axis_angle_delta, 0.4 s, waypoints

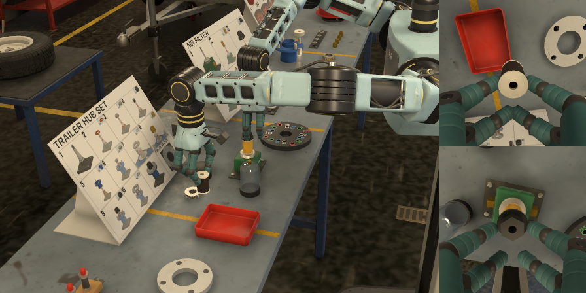R 470 -17 124, 0 0 -100, 0 -100 0, 31, tips 18 -23 130, 19 24 131, -19 13 128, -19 -14 128. L 578 313 191, 0 0 -100, 36 93 0, 22, tips 18 19 131, 19 -19 130, -19 -5 125, -19 5 125. Base. Camera 340 1418 904, 14 -86 -50, -99 -14 -4

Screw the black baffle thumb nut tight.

right position: 0.6 -1.4 0.0; rotation: 0.01 0.01 1.00 48.5; gripper: 3.6; thumb: 0.0 -0.2 0.1; index: 0.0 0.2 0.0; middle: 0.0 1.1 0.3; ring: 0.0 -1.1 0.3
left position: 0.0 0.0 0.0; rotation: 1.00 0.07 0.05 0.1; gripper: 0.7; thumb: 0.0 -2.6 -1.2; index: 0.2 3.6 -2.0; middle: 0.0 1.9 -1.3; ring: 0.0 -1.9 -1.3
base: 0.0 0.0 0.0
